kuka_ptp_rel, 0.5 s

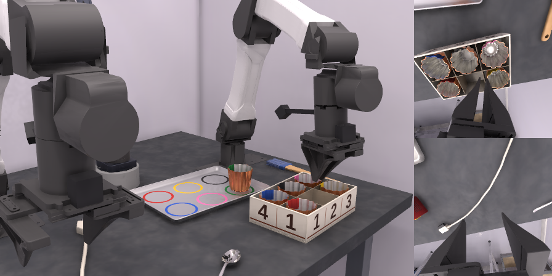R joints 2 26 72 83 91 0, 398 -294 121, -3 -1 -100, -3 100 -1, 75. L joints 15 19 92 66 94 -2, 379 226 80, 8 4 -100, 29 96 6, 11. Camera 878 -463 386, -74 61 -27, 64 77 0

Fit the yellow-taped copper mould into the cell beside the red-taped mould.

L: PTP_REL {A1 0.81, A2 -1.93, A3 4.14, A4 -3.10, A5 1.58, A6 -12.76}
